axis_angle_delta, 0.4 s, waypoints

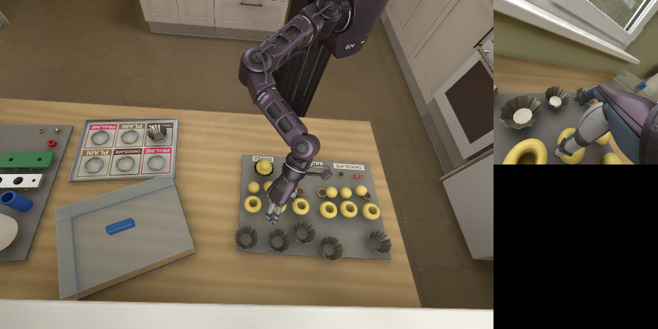R 500 -538 83, 25 3 -97, 27 -96 4, 80, tips 12 -7 104, 20 86 105, 5 86 105, -8 34 55, -18 33 50. Base. Camera 628 -788 770, -39 29 -87, 48 87 7

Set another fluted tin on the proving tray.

position: 15.3 7.6 -0.8; rotation: 0.01 -0.12 0.99 15.0; gripper: 8.0; thumb: -0.1 -0.1 0.0; index: 0.0 0.0 0.0; middle: 0.0 0.0 0.0; ring: 0.0 0.0 0.0; little: 0.0 0.0 0.0
base: 0.0 0.0 0.0
